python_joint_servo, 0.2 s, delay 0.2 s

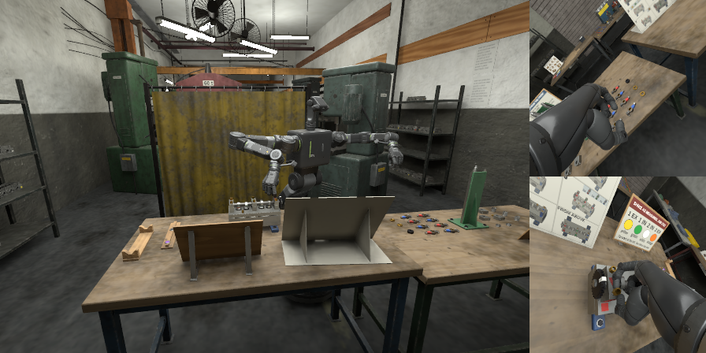R joints 69 110 -80 134 49 -73 90, 284 -511 141, 1 0 -100, 57 -82 1, 0, tips 9 37 106, 27 55 107, 7 45 70, -10 41 62, -22 41 56. L joints 43 88 -34 113 103 -57 -19, 412 360 204, 5 -5 -100, -77 63 -7, 12, tips 17 -28 107, 18 -66 108, 6 -43 74, -10 -40 66, -22 -39 60. Torso joints 288. Base. Camera 1312 -1234 590, -81 53 -26, 55 84 -1
right.servo_j([1.210, 1.927, -1.389, 2.336, 0.859, -1.268, 1.578])
right.gripper.move(0.000)
right.move_thumb(0.009, 0.037, 0.106)
right.move_index(0.027, 0.055, 0.107)
right.move_middle(0.007, 0.045, 0.070)
right.move_ring(-0.010, 0.041, 0.062)
right.move_little(-0.022, 0.041, 0.056)
left.servo_j([0.744, 1.539, -0.601, 1.968, 1.802, -0.989, -0.325])
left.gripper.move(0.012)
left.move_thumb(0.017, -0.028, 0.107)
left.move_index(0.018, -0.066, 0.108)
left.move_middle(0.006, -0.043, 0.074)
left.move_ring(-0.010, -0.040, 0.066)
left.move_little(-0.022, -0.039, 0.060)
torso.move(0.288)
base.move(0.000, 0.000, 0.000)

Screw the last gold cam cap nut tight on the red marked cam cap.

right.move_thumb(0.016, 0.042, 0.103)
right.move_index(0.022, 0.049, 0.104)
right.move_little(-0.021, 0.041, 0.055)
left.move_middle(0.006, -0.044, 0.073)
